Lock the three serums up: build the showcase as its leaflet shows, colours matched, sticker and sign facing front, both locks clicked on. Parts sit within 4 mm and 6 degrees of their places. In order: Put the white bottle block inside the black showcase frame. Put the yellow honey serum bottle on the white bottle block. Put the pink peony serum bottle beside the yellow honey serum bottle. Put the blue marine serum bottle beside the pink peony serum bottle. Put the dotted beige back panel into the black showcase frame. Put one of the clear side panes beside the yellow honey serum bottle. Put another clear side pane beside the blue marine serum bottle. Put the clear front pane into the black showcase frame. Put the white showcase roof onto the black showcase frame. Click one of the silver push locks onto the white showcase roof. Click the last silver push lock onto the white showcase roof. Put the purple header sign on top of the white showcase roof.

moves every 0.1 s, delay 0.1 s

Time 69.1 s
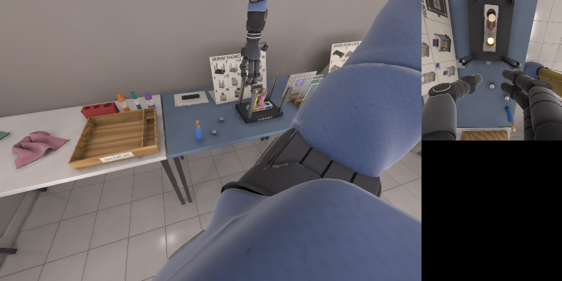C548 R545587436502600496528495404040t500468676i515531678m485531678e613468358 E453548

R451500471500500501500
R453500470
R454500468
R456500467
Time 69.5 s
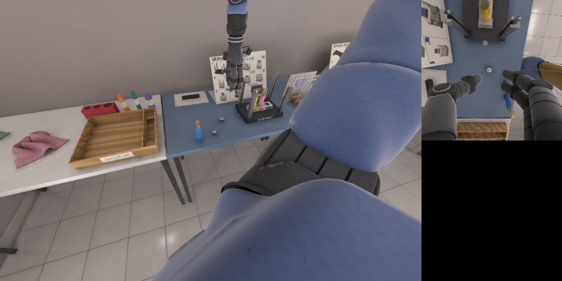C548 R524588424502600496528496404040t500468676i515531678m485531678e608467363 E453548

R457500465500500501500e485498510
R458500464e484496508
R459499462e483496508
R460499461500501502500e482496508
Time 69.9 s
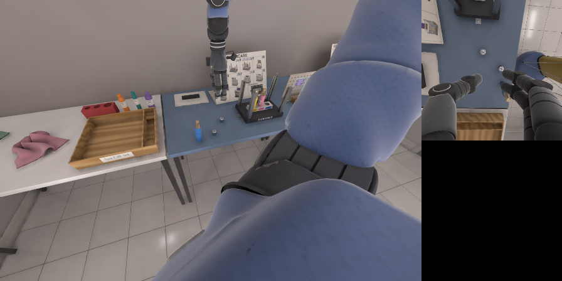C548 R506588409502600497528496404040t500468676i515531678m485531678e599464367 E453548

R461500460e481496509
R463502459
R469511462
R474521467
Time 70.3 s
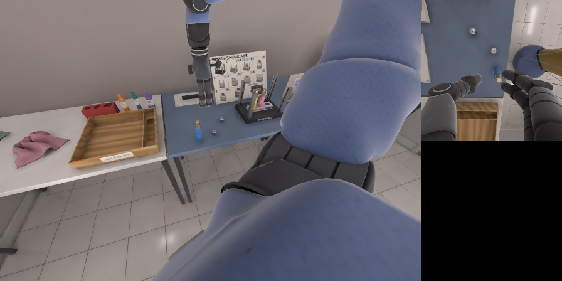C548 R489590392502600498527497404040t500468676i515531678m485531678e588460370 E453548

R484526479
R493527489
R498521495
R500514498500500501500
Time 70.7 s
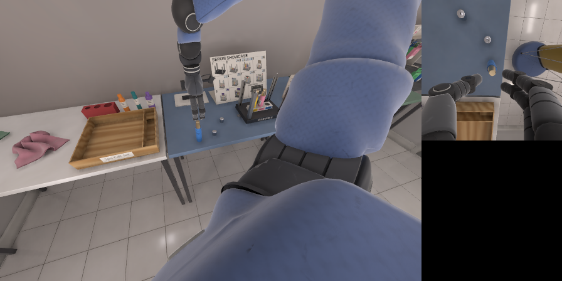C548 R484602384502600497527497404040t500468676i515531678m485531678e579462376 E453548

hold
R500500498
hold
hold
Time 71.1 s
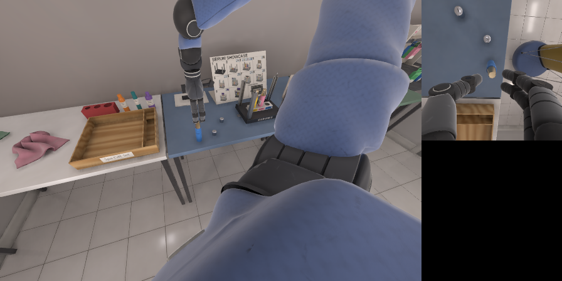C548 R484604384501600497527497404040t500468676i515531678m485531678e578464378 E453548

hold
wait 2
R500505499
R500512499
R500520499
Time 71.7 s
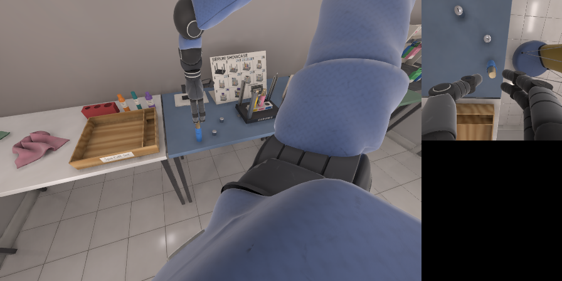C548 R484605384501600497527497404040t500468676i515531678m485531678e578464378 E453548

R500526499
R500528499
R500527498
R501523498
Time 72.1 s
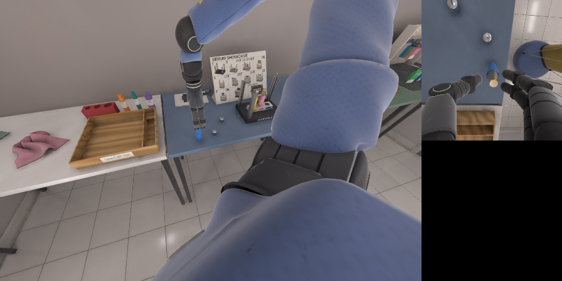C548 R484616384501600497527496404040t500468676i515531678m485531678e574469384 E453548

R501517498t500504500i500496500m500496500
R500510498t500512500i500488500m500488500
R500504499i500488500m500488500
R500500499t500502499i500497499m500498499
